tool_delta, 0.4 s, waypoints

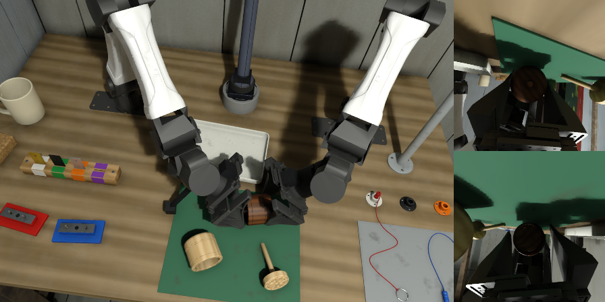R 58 715 347, 78 62 -8, -10 25 96, 74. L 126 707 352, -77 63 -7, 9 -1 -100, 64. Camera 741, 4 81 58, 100 -5 0

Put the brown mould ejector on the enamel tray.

R501501499500499499500 L500500500500500500495
